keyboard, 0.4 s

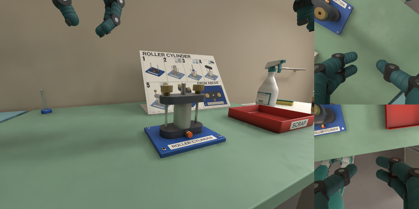R 246 -96 202, -1 100 1, 97 1 24, 29, tips 0 -24 146, 12 22 146, -12 22 146. L -110 -92 210, -1 100 0, -65 -1 -76, 29, tips 0 24 145, 12 -22 147, -12 -22 147. Base. Head 1 13. Camera 140, 0 22 97, 100 0 0

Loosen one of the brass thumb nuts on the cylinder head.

B 16 -20 -2.1
